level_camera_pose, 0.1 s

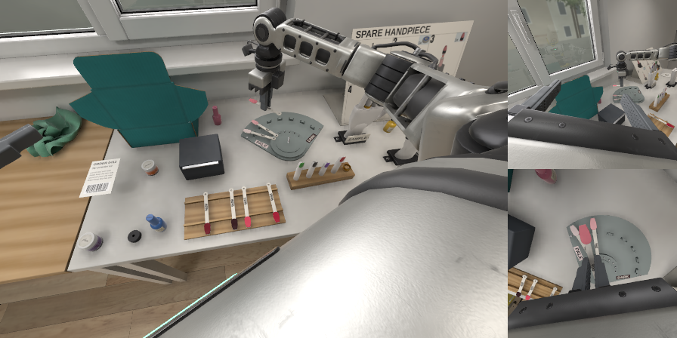R 37 396 510, 0 100 -1, 60 0 80, 9. L -315 145 182, 41 7 91, 83 38 -41, 110. Base. Head -33 56. Camera 525, 0 83 56, 100 0 0
R509599377500600499560500580009 L421536296541507591583538459110 B500500500 E500500

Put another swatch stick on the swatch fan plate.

R514607385500600500578500563000
